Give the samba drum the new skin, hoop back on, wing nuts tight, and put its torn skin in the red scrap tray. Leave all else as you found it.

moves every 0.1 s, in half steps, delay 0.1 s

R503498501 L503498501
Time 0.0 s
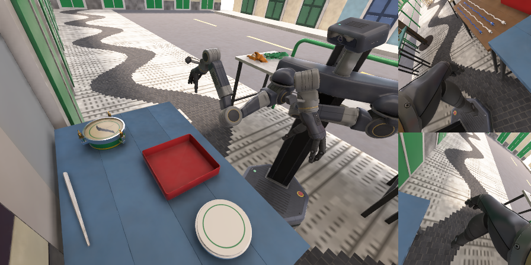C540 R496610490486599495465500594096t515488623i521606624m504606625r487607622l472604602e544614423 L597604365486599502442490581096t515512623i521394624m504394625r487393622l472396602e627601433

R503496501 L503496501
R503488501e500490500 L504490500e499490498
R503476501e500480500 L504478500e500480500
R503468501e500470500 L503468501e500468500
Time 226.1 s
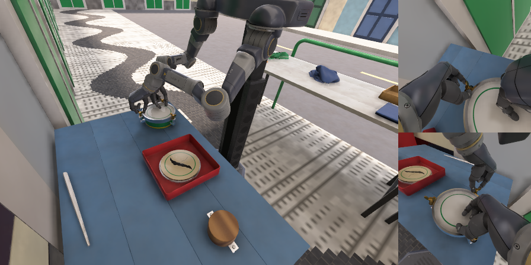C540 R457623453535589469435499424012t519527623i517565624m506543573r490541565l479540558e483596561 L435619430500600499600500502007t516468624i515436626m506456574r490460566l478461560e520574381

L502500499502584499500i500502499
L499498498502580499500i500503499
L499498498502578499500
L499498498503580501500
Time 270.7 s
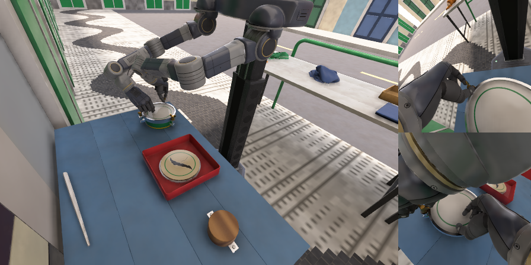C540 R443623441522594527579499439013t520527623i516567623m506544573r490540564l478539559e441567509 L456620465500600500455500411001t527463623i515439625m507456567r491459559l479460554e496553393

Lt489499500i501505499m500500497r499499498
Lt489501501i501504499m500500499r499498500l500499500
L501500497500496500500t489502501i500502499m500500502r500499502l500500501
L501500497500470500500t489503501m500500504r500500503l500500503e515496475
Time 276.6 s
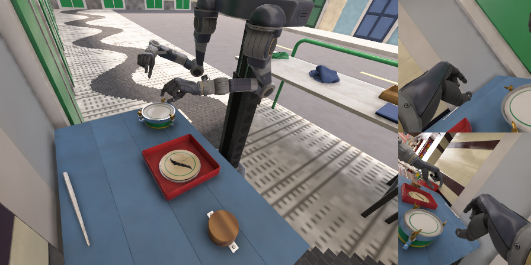C540 R437590475500571429499429429030t515516625i515577625m506544574r490540566l478539560e500604550 L470590416426565481563576516013t515473624i516433625m506457574r490460566l479461559e589594467

done
